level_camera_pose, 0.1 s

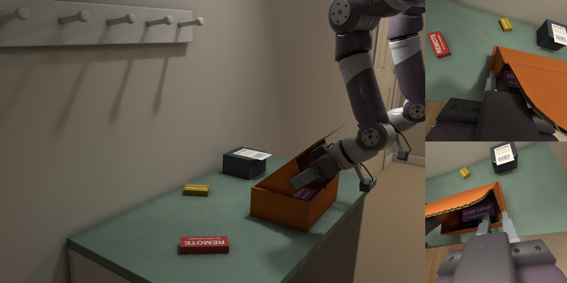R 379 330 1072, -66 66 37, 56 11 82, 28. L 220 361 920, -61 65 44, 56 -4 83, 6. Base. Camera 487, 0 27 96, 100 -2 0
R595582518434566537556511582028 L555590480439565544556496583006 B500500500

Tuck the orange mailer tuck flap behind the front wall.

R599579523422557528540511591031 L555590480439565544556495583000
